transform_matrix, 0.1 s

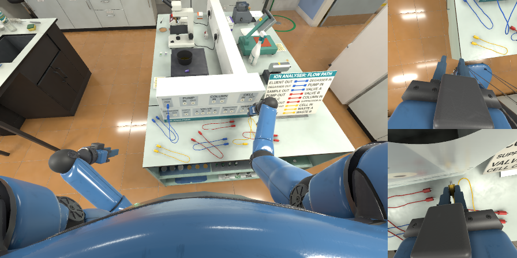R 626 -419 896, 39 0 -92, 0 -100 0, 14. L 376 359 1027, 48 -14 -87, -29 -96 0, 30. Base. Camera 96 -5 1670, 50 -4 -86, -8 -100 0
right matrix: 0.920 -0.001 0.391 0.626 -0.001 -1.000 0.000 -0.419 0.391 -0.001 -0.920 0.896; gripper: 0.014
left matrix: 0.830 -0.294 0.475 0.376 -0.256 -0.956 -0.145 0.359 0.497 -0.002 -0.868 1.027; gripper: 0.030
base: 0.000 0.000 0.000

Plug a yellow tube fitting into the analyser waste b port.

right matrix: 0.928 -0.001 0.372 0.639 -0.003 -1.000 0.004 -0.420 0.372 -0.004 -0.928 0.897; gripper: 0.000
left matrix: 0.830 -0.294 0.475 0.377 -0.256 -0.956 -0.144 0.359 0.496 -0.002 -0.868 1.027
